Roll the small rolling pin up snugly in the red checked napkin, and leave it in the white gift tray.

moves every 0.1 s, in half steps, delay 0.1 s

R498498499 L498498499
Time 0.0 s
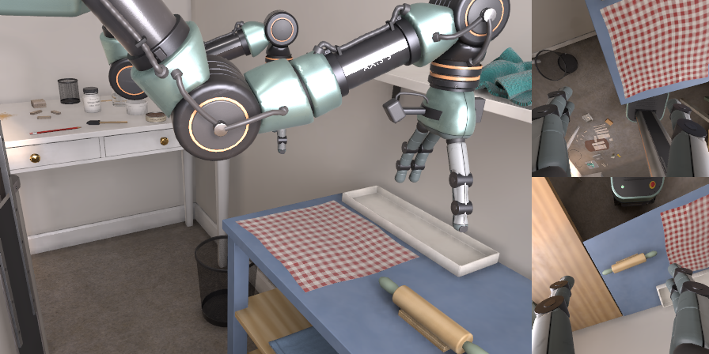C523 R560563394500600500484500599126t500425646i512574647m488574647e486531379 L509579502500600500516500401126t500575645i512426647m488426647e433544495

B496499505
B487498518
B475496536
B463494553
B455491563
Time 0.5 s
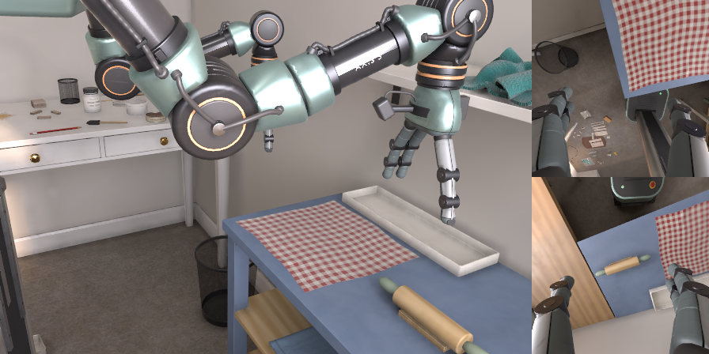C523 R555564402499600500477500597126t500425646i512574647m488574647e483531381 L497580506499600500523500403126t500575645i512426647m488426647e424544494

B453491566
B455491565
B461492557
B470494544
B481496529
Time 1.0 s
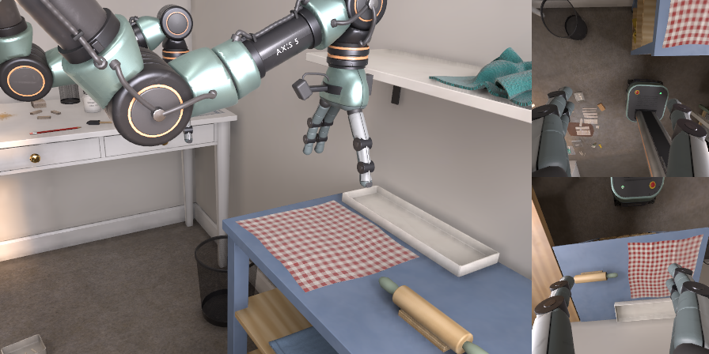C523 R530562423500600500456500590126t500425646i512574647m488574647e466531387 L450579511500600500544500410126t500575645i512426647m488426647e384543484

hold
hold
hold
hold
hold
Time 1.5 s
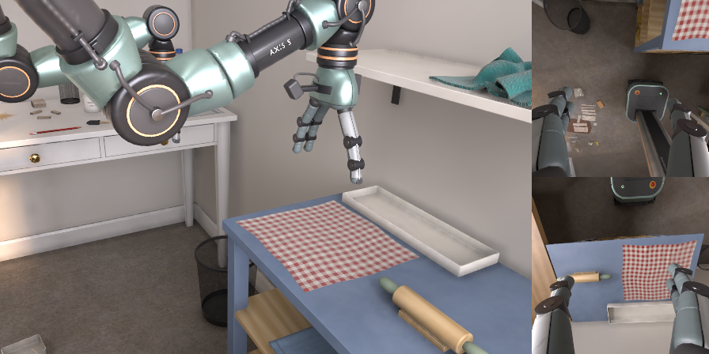C523 R528563426500600500453500588126t500425646i512574647m488574647e463531388 L446579512500600500547500412126t500575645i512426647m488426647e376543480

hold
hold
hold
hold
hold
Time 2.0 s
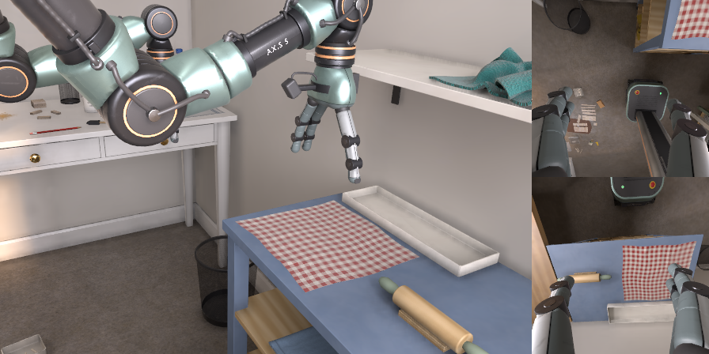C523 R527563426500600500453500588126t500425646i512574647m488574647e463531388 L445579512500600500547500412126t500575645i512426647m488426647e375543480

hold
R497502498 L497502498
R497512498e502514501 L497512498e502516501
R497528498e503530499 L497528498e504532500
R499542497e503542499 L499540497e503542499
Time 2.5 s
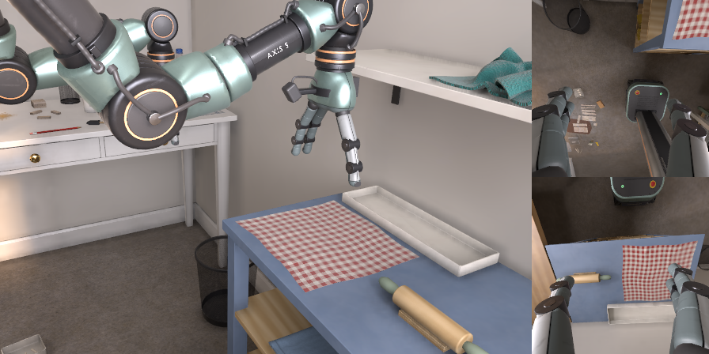C523 R527565426500600500453500588126t500425646i512574647m488574647e463532388 L445581512500600500547500412126t500575645i512426647m488426647e375544480

R501550498e501542498 L501548498e502542497
R499550497e501544498 L501550498e502544497
R498544496e500542500 L498544499e503544499
R497538498e502542501 L497540498e502542501
R498538499e502540501 L497538498e502542501
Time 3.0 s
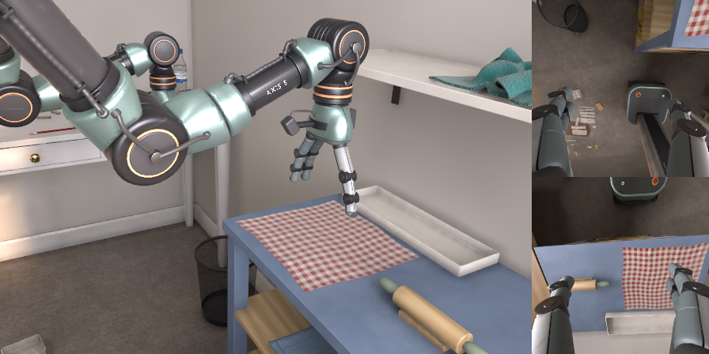C523 R528578426500600500453500588126t500425646i512574647m488574647e463544387 L445594512500600500547500412126t500575645i512426647m488426647e375556480

R498542499e503542499 L499542497e503542499
R499542497e503542499 L499542497e503542499
R499542497e503542499 L499540497e503542499
R499538497e503540499 L498538499e503542502
R498538499e502540501 L498540499e503542502
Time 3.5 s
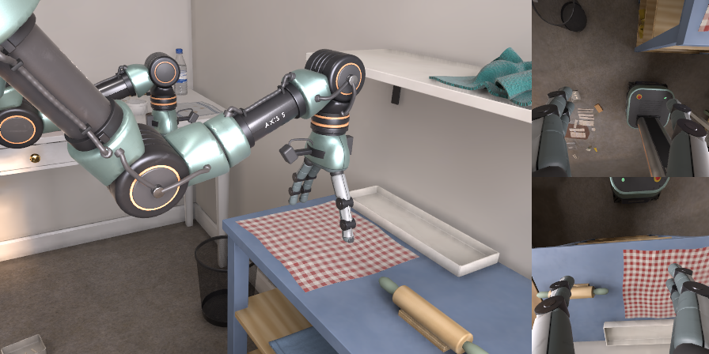C523 R528589426500600500453500588126t500425646i512574647m488574647e462555387 L445605512500600500547500412126t500575645i512426647m488426647e375567480

R498536499e503540502 L498538499e503542502
R498532499e503540502 L498530499e505542503
R499516497e505528503 L499516497e504530505
hold
R498498499
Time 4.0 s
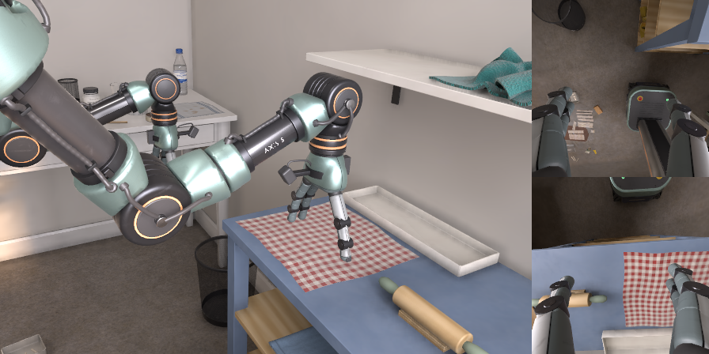C523 R528597426500600500453500588126t500425646i512574647m488574647e463565388 L445613512500600500547500412126t500575645i512426647m488426647e375577480

hold
L498498499
hold
R504502493502504501500t500507500i500493500m500493500 L507500497500504500500t500492500i500508500m500508500
R516504486503516502500t500512500i500488500m500488500 L517502492500516500500t500488500i500512500m500512500
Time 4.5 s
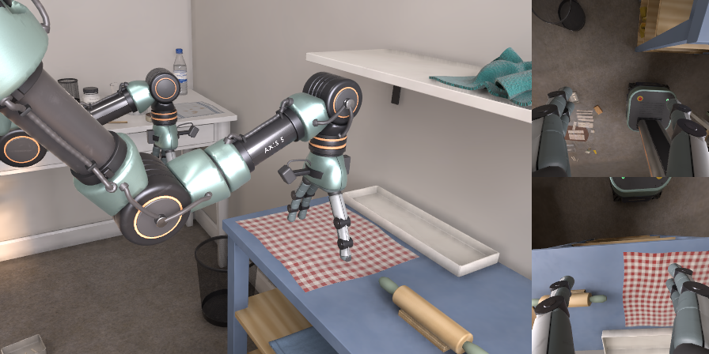C523 R528597426500600500453500588126t500425646i512573647m488573647e463565388 L445613512500600500547500412126t500575646i512426647m488426647e375578480

R526506481507524504500t500511500i500489500m500489500 L527502486501524498500t500489500i500511500m500511500
R530508479507528504500t500509499i500490499m500490499 L531502484501528498500t500491500i500511500m500511500
R528508478507528504500t500507500i500489500m500489500 L533502485501528498500t500493500i500511500m500511500
R525508478507528504500t500506500i500489500m500489500 L533502485499528497500t500494500i500511500m500511500
R527508479510528504500t500506500i500488500m500488500 L531504484499528497500t500494500i500511500m500511500
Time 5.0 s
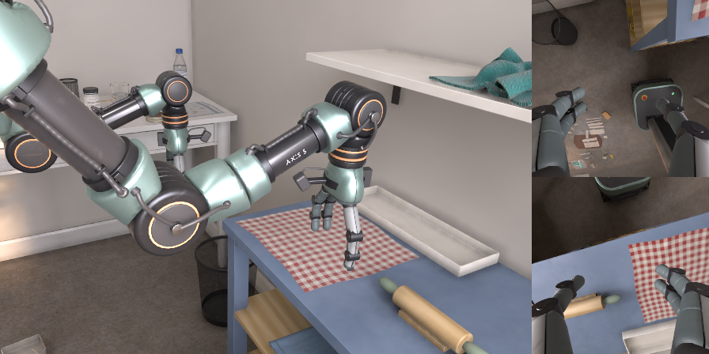C523 R534599421497600506474494596097t500441646i512555647m488555647e469565382 L453614509501600500526500403097t500559646i512445647m488445647e383579475

R527508479510528504500t500507500i500489500m500489500 L530502486501528498500t500494500i500511500m500511500
R528508478507530504500t500507500i500489500m500489500 L533502485501528498500t500493500i500511500m500511500
R528508478507530504500t500508500i500495500m500495500 L533502485501530498500t500492500i500511500m500511500
R527508479507528504500t500508500i500495500m500495500 L532504487499528497500t500491500i500512500m500512500
R527508479507528504500t500509500 L530504486498528499500t500491500i500512500m500512500
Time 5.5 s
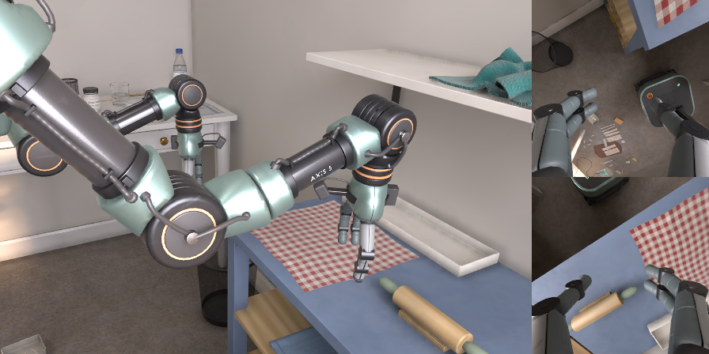C523 R542602416495599514501486599073t500451646i512541647m488541647e476564373 L462615505502600499500499400071t500549646i512461647m488461647e392578470

R527508479507528504500t500499500i500498500m500498500 L532502487501528498500t500491500i500512500m500512500
R527508479510528504500t500507499i500491499m500491499 L532502487501528498500t500491500i500506500m500506500
R527508479510528504500t500504500i500499500m500499500 L533502485499528497500t500489500i500506500m500506500
R527508479507528504500t500510499i500494499m500494499 L532502487499530497500t500488500
R527508479507530504500t500502500i500503500m500503500 L533504485501530498500t500497499i500502499m500502499
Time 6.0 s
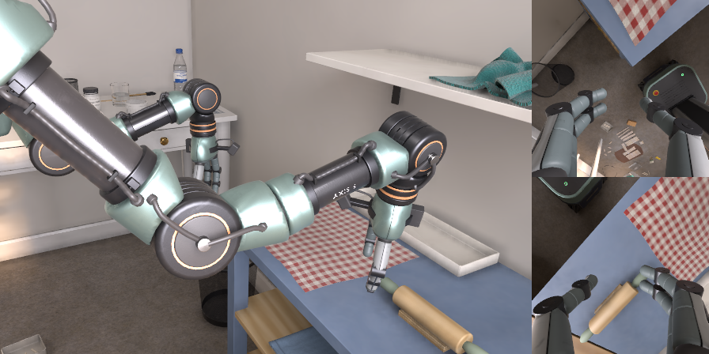C523 R550605411496598522527480594058t500460646i512536646m488536646e481563366 L470616501503600498474499403043t500534646i512474647m488474647e399577466

R527508479507530504500 L532502487501528498500t500491498i500509498m500509498
R525508478507528504500 L530502486499528497500t500497500i500501500m500501500
R525508478507528504500 L532502487499528497500t500490498i500506499m500506499
R526506481508528503500 L532504487499528497500t500499501i500497501m500497501
R526506481508528503500 L532502487501528498500t500499500
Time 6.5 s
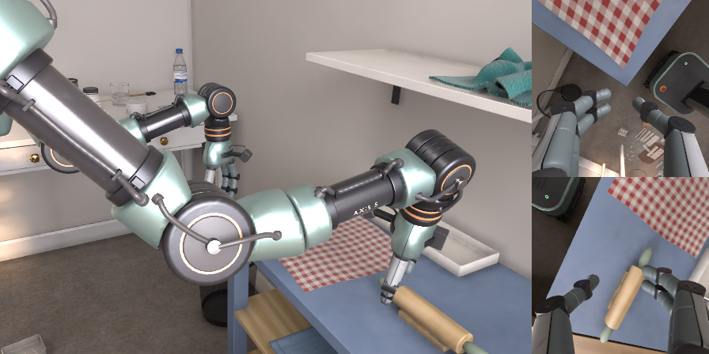C523 R557607406498596528551477583059t500462645i512538646m488538646e485560360 L479618498504600497450500414027t500524645i512480646m488480646e407575464

R527508479507530504500 L530502486501530498500
R526508481507528504500 L530502486499528497500
R526508481507528504500 L532502487498528499500
R524508480507528504500 L532502487499528497500
R526508481507528504500 L532502487501530498500
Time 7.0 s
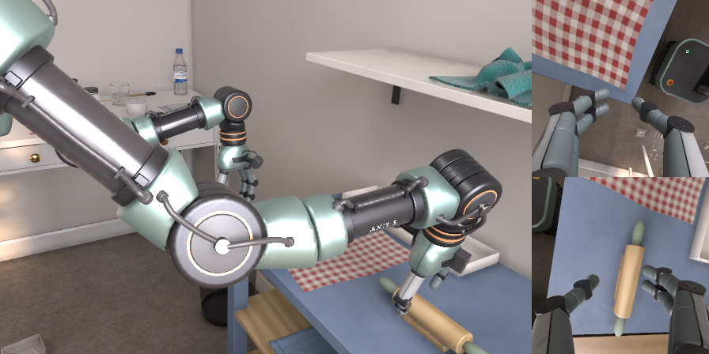C523 R565610401502594535572474564059t500461645i512538646m488538646e488558356 L488619494504600496429500430031t500524645i512477647m488477647e414571463

R526506481508528503500 L529504487501528498500
R526506481508530503500 L532502487499528497500
R523506482507528504500 L529502487499526497500
R520504484505522503500 L522500490501522498500
L509500496500512500500
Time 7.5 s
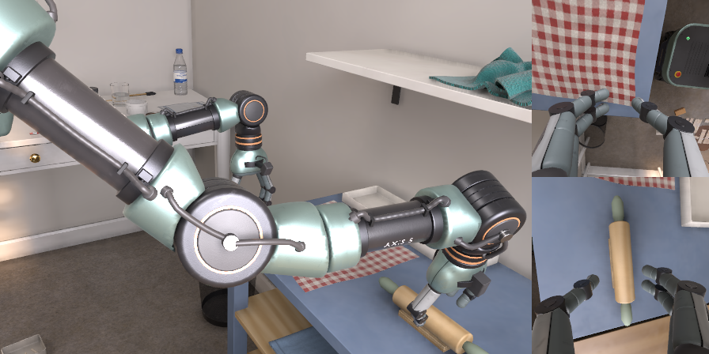C523 R573612396508592539587474542059t500461645i512538646m488538646e490555352 L497620491505600495413501450031t500524645i512477647m488477647e420567462

hold
R497496501
hold
hold
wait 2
R494494501 L497496501
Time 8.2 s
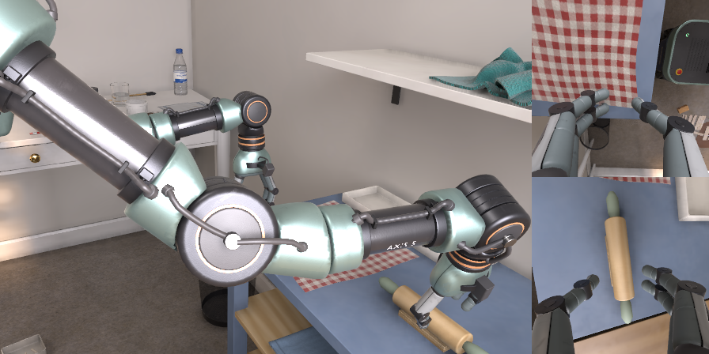C523 R574613395509591540588474540059t500461645i512538646m488538646e491555352 L498620490504600494412501453031t500524645i512477647m488477647e422566462

hold
hold
L496498500
hold
R497498501t500503500i500497500m500497500 L497500501
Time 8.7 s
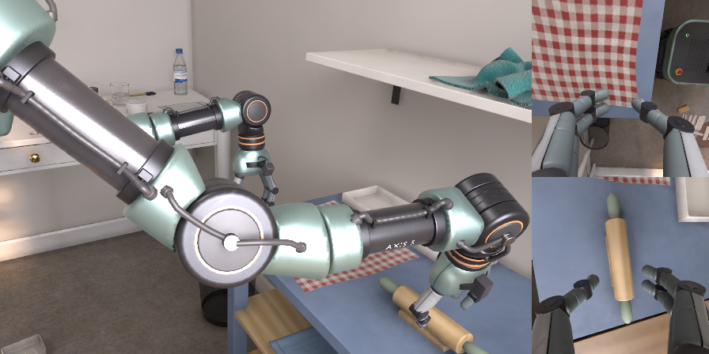C523 R573612395509591540588474540059t500461645i512538646m488538646e491555352 L498620490504600495412501453031t500524645i512477647m488477647e422566462

R498508503500502500500t500512500i500488500m500488500 L499504502
R501520510t500512500 L499512502
R503530514t500512500i500488500m500488500 L501518503
R504534517t500512500i500488500m500488500 L501518503
R503532514t500503500i500498500m500498500 L501516503
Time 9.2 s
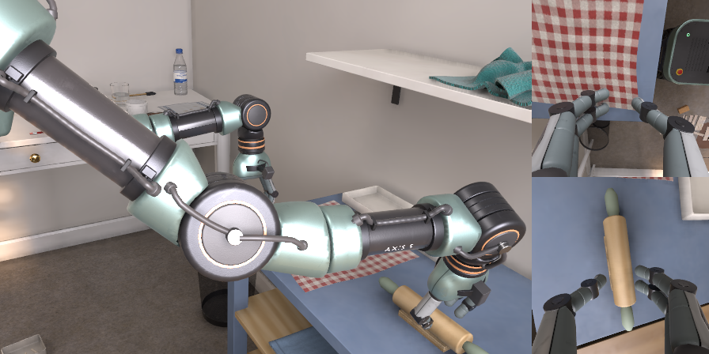C523 R574616397509591540588474539036t500473646i512527646m488527646e491554354 L498623491504600494412501453031t500524645i512477647m488477647e422566463

R503528511t500505498i500497499m500496499 L499516502
R499520506m500494498 L500510500
R498510503t500508497i500496499 L500504500
Rt500509497i500494498m500493498
Rt500510497m500492498
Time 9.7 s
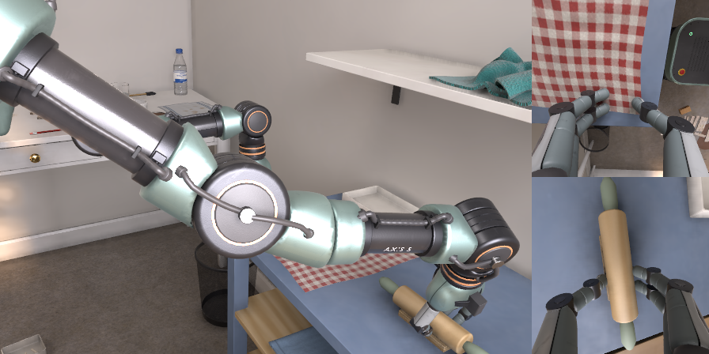C523 R575622399509591540588474540033t500475645i512524646m488526647e494551358 L498626491504600495412501453031t500524645i512477647m488477646e422566464

hold
Rt500511497i500492498m500491498
Rt500512497m500490498 Lt500500501
Rt500513496i500491498m500490497
Lm500498501
Rt500515496i500490498m500488497 Lt500501500m500498500
R496500502
R493480503t500517495i500489497m500487497
R485456509
R469450535t500518494i500487496m500485496
R451460564499500502500
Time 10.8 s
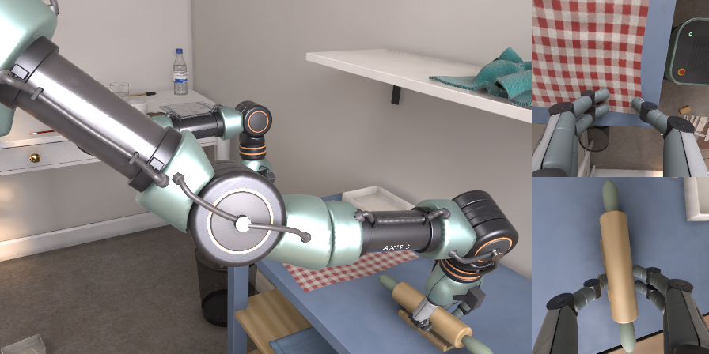C523 R574618400509591539588474539032t500476645i512524646m488526647e492554357 L498626491504600495412501453032t500525645i512477647m488477646e422566464

R440478585500500504500t500519493i500487496m500483495
R438490596499500506500t500520492m500481494 Lm500499501
R439498598499498506500
R439498601500498504500t500521492i500487496m500480494
R436498602500498504500
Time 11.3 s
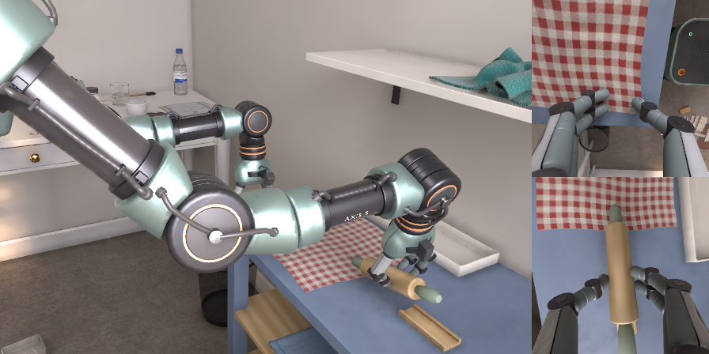C523 R560614421506592538589478540029t500477645i512521646m488526647e483560367 L498626491504600494412501453031t500525645i512477647m488476646e422566464

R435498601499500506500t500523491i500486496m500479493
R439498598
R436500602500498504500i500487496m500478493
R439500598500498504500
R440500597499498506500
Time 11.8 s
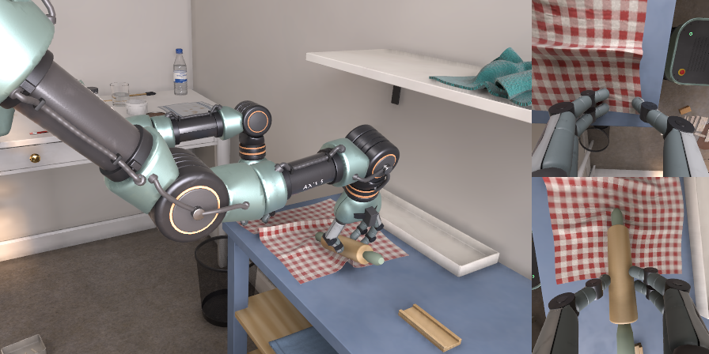C523 R544614448502593538589482541027t500478645i512520645m488525647e475560384 L498626491504600495412501453032t500525645i512477647m488476647e422566464

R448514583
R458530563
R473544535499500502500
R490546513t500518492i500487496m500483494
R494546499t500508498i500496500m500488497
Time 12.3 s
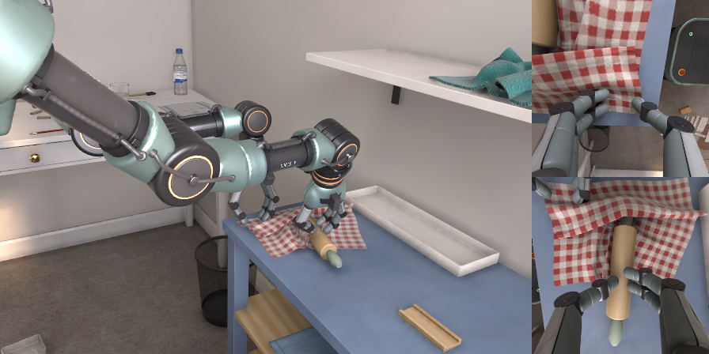C523 R533618468499593537589484542006t500490640i512510642m488518645e472554396 L498625491505600495412502453032t500525645i512477647m488476647e422566464

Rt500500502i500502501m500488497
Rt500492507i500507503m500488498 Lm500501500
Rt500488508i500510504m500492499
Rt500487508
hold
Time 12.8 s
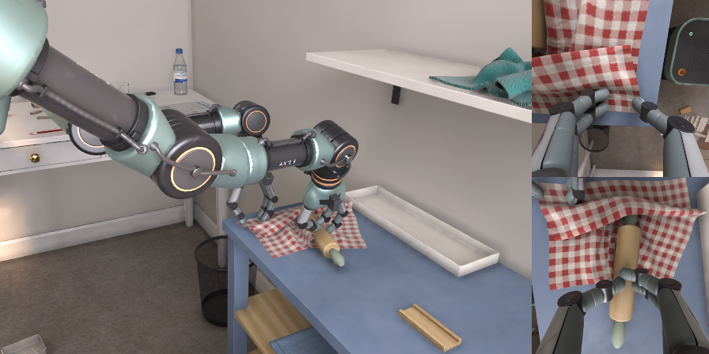C523 R533619468500593538589483541000t500498636i512507642m488524647e473552397 L498625491505600495412502453032t500525646i512477647m488476647e422565464

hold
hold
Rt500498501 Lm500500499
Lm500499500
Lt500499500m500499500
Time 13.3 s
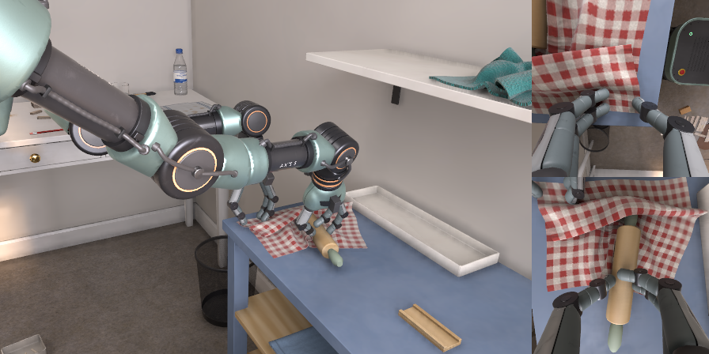C523 R533620469500592538589483542012t500485643i512504638m488524647e473552397 L498626491505600495412501453031t500525646i512477647m488477646e422566464

R489530491i500511507 Lm500499500
R493514493t500494502i500516507m500498500
R495496492t500484502i500525507m500507500
R497486493t500478502i500526507m500511500
R501482494497502501500i500526506m500511499
R503484492497506501500t500490500i500521502
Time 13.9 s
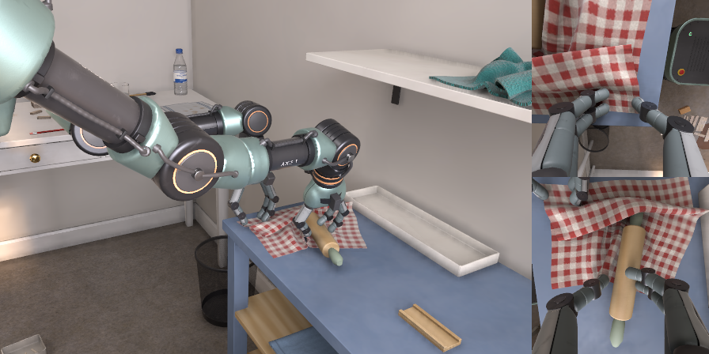C523 R533618468498593537590485542037t500472646i512521644m488530647e473553397 L498626491504600494412501453031t500524646i512477647m488477646e422566464

R503486488496512500500i500510501m500503500 Lm500498501
R502492485494516499500i500504500
R502498485494518499500i500499500
R505500484492518497500 Lt500501500
R505500484492516497500
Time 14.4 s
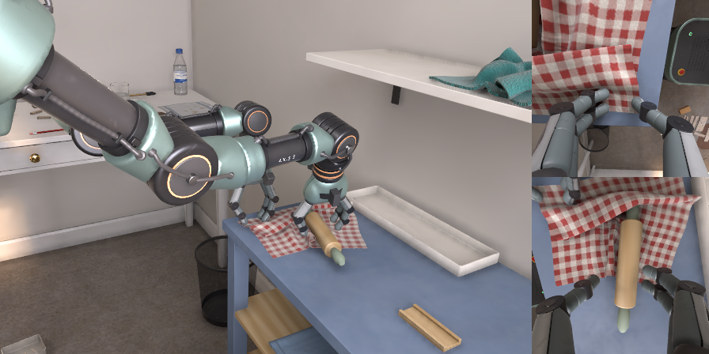C523 R534616466503594533594486532058t500462646i512538647m488537647e471555396 L498626491504600494412501453031t500524645i512477647m488477646e422566464

R504502486494516499500
R502502485494514499500
R501500491496508500500 Lm500498501
hold
hold
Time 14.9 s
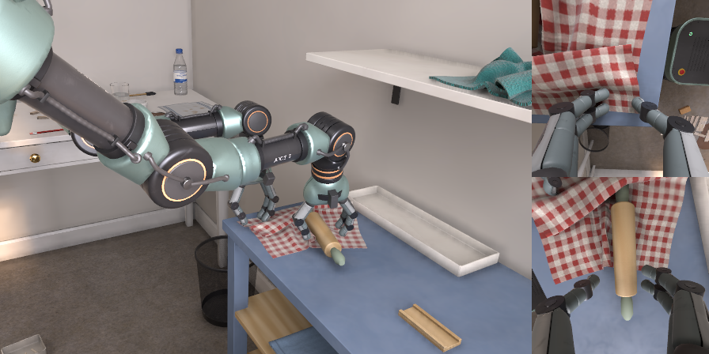C523 R535617462507596527597487521058t500462646i512537647m488537647e469556397 L498626491504600495412501453031t500525645i512477647m488477646e422566464

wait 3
R499500497
hold
hold
R500500500t500501500i500499500m500499500
R507508511501504503500t500509500i500491500m500491500
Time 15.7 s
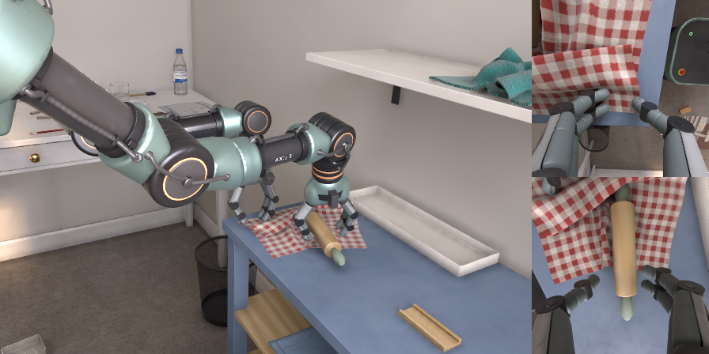C523 R536617462507596527597487521058t500462646i512537647m488537647e469555397 L498626491504600495412501453031t500525645i512477647m488477646e422566464

R513518520499506506500t500512500i500488500m500488500 Lm500497502
R511526516t500512500i500488500m500487500
R506532506t500512500i500488500m500487500
R500522500t500502499i500498499m500498499 Lm500497501
R498506499t500508498i500494499m500493498 Lm500496501
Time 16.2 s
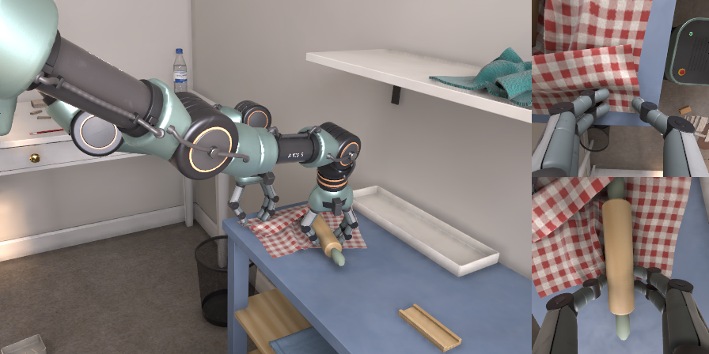C523 R539623466506597526598489519034t500474646i512525647m488525648e477546399 L498625491504600495412501453031t500525645i512477647m488477647e422566464

Rt500515495i500489497m500488496
Rt500519494i500486496m500485496
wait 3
Lm500497500
hold
hold
R503500488 Lm500497501
R508502476497498501500
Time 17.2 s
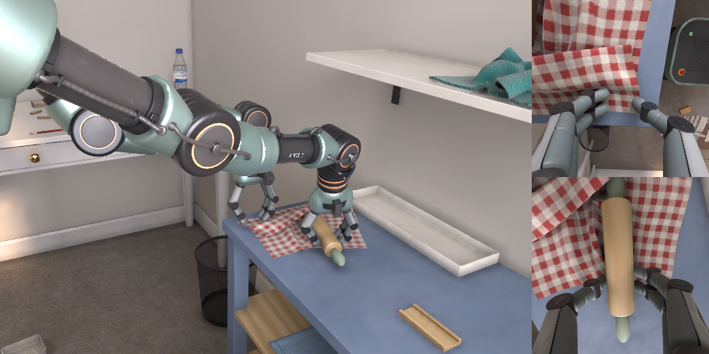C523 R538624466506596526598489519032t500475646i512524646m488524647e478545399 L498626491504600495412501453032t500525645i512477647m488476646e422566464

R514502466494494499500
R518502460491492499500
R520502456489490498500
R520502456489490498500 Lm500498501
R519502458489490498500
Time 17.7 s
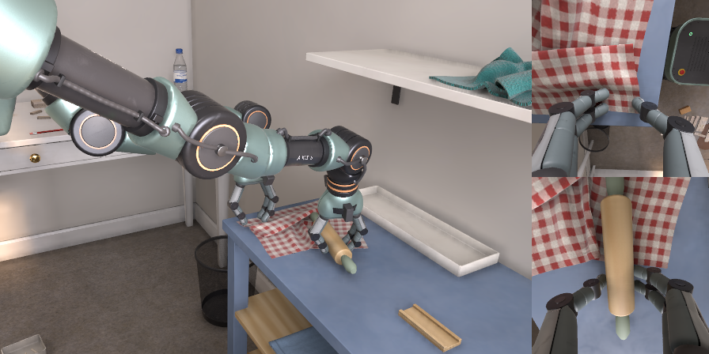C523 R542624459505597522597490523032t500475646i512524646m488524647e480545397 L498626491504600495412501453032t500525645i512477647m488476647e422566464

R520502456489490498500
R518502457488490497500
R518500457488490497500 Lm500498501
R518500457489490498500
R517500461489490498500
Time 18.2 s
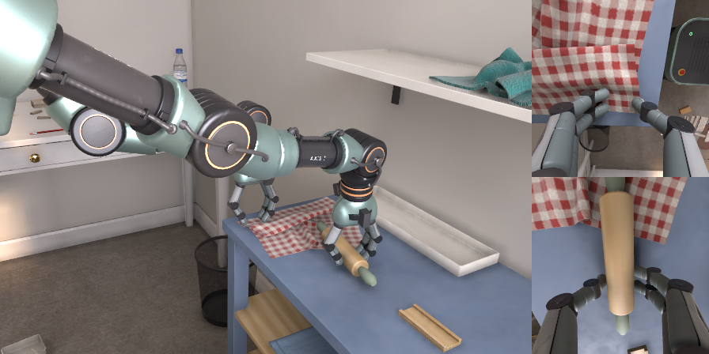C523 R548624448506599513594490534032t500475646i512524646m488524647e484544395 L498626491504600495412501453032t500525645i512477647m488476647e422566464

R509500475 Lm500498501
hold
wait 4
Rt500509498i500493499m500493498
R495498497t500501500i500499500m500499500
R491498506499500497500t500498500i500501500m500502500
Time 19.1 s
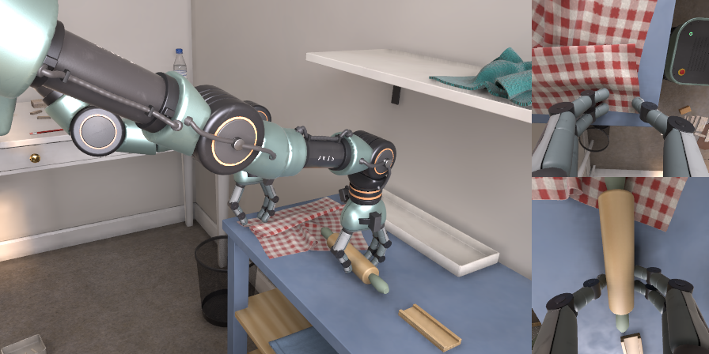C523 R551624444506599509592491538032t500475646i512524646m488524647e486542394 L498626491504600495412501453032t500525645i512477647m488476647e422566464

R488498516499500494500t500497500i500503500m500503500
R485498524499500494500t500497500i500503500m500503500 Lm500498501
R487496525500500496500
R490496515m500502500
hold
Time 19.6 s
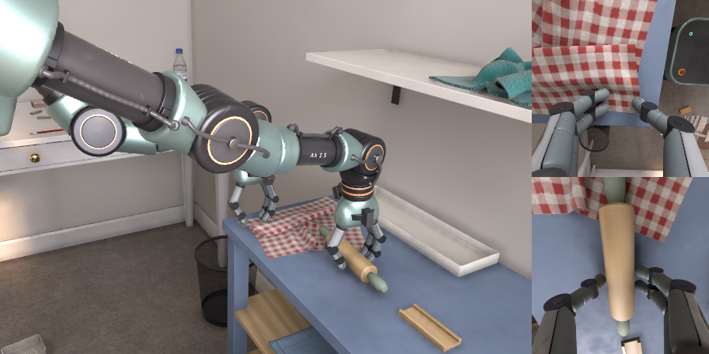C523 R549624448509599508592489538040t500471646i512528647m488528647e484542396 L498626491504600495412501453032t500525645i512477647m488476647e422566464

hold
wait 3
R498496496
R496496495498502499500
hold
R496496500500500500500
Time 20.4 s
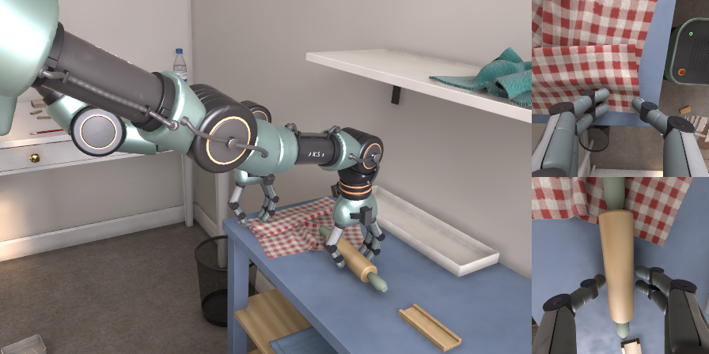C523 R549624448510599508592488538041t500471646i512528647m488529647e483543396 L498626491504600495412501453032t500525645i512477647m488476647e422566464

hold
Rt500505500i500496500m500494500
Rt500509500i500492500m500491500
Rt500507498i500495499m500494498
Rt500514495i500489497m500489496
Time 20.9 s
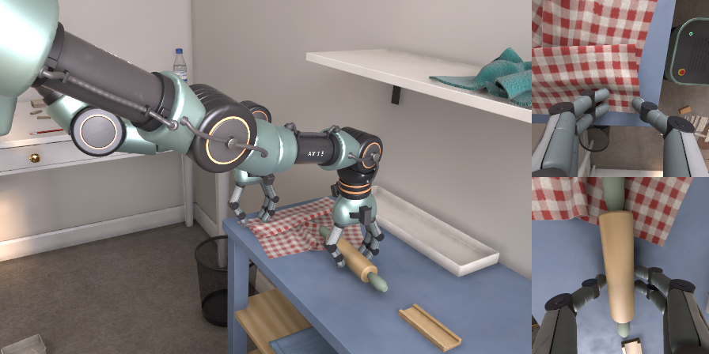C523 R549624449510599508592488538035t500474646i512526647m488526647e483543396 L498626491504600495412501453032t500525645i512477647m488476647e422566464

Rt500522490i500483494m500483493
Rt500523490i500482494m500482494
Rt500523491i500481494m500481494
hold
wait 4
R498494496
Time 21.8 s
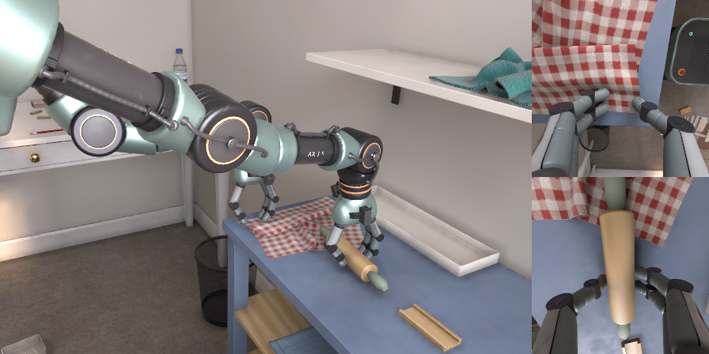C523 R549624449510599508592488538031t500476645i512524646m488524646e483543396 L498626491504600495412501453032t500525645i512477647m488476647e422566464

R499474494
R501456491501498498500
R508456476503494495500
R513466464501492494500
R512482470500494496500
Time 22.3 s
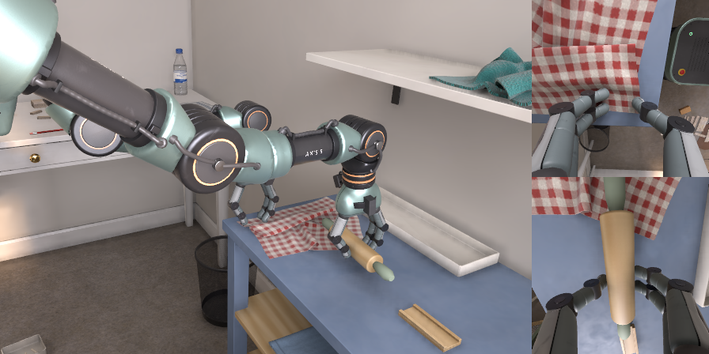C523 R550617447511599509591486539031t500476645i512524646m488524646e480549394 L498626491505600495412501453031t500525645i512477647m488477647e422566464

R506490487
hold
Lm500498500
hold
hold
hold
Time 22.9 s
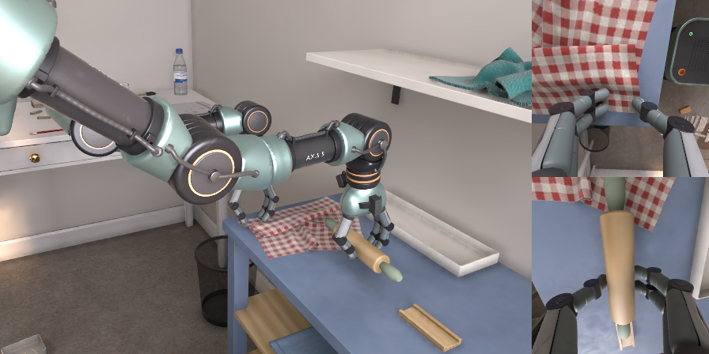C523 R552615443513599510590485541031t500476645i512524646m488524646e479552392 L498626491504600495412501453032t500525645i512477647m488476646e422566464

R499498502
hold
Lm500499501
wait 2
R508498476
R521498454500498500500
